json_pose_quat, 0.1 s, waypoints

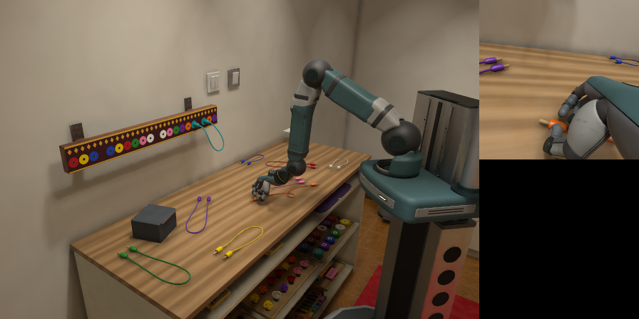R 455 -319 812, 48 11 -87, 25 -97 1, 6, tips 17 32 105, 18 62 106, 6 43 73. Base. Camera 710 968 1506, -13 -92 -37, -99 15 0
{"arm": {"position": [0.455, -0.319, 0.812], "rotation": [0.028, -0.959, -0.120, -0.255], "gripper": 0.006, "thumb": [0.017, 0.032, 0.105], "index": [0.018, 0.062, 0.106], "middle": [0.006, 0.043, 0.073]}, "base": [0.000, 0.000, 0.000]}

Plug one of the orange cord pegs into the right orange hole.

{"arm": {"position": [0.456, -0.318, 0.802], "rotation": [0.028, -0.959, -0.121, -0.255], "gripper": 0.005, "middle": [0.007, 0.044, 0.073]}, "base": [0.000, 0.000, -0.001]}
